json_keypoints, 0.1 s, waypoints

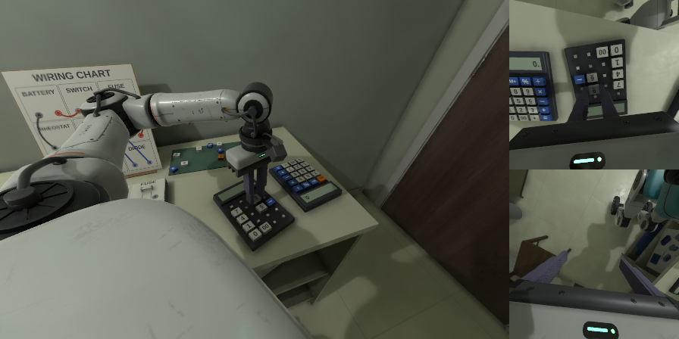R 300 -410 325, 0 0 -100, 0 100 0, 128. L 357 323 50, 0 0 -100, -100 7 0, 24. Base. Head 49 40. Camera 126 64 436, 51 57 -64, 75 -66 0
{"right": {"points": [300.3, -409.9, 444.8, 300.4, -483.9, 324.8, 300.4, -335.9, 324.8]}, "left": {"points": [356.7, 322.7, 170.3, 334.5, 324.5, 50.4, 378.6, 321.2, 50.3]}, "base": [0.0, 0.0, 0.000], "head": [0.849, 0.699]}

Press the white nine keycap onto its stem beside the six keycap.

{"right": {"points": [300.3, -410.0, 444.9, 300.3, -483.9, 324.8, 300.3, -335.9, 324.9]}, "left": {"points": [357.3, 322.0, 161.6, 347.0, 323.0, 41.6, 367.2, 321.5, 41.5]}, "base": [-0.1, 0.0, 0.000], "head": [0.845, 0.699]}
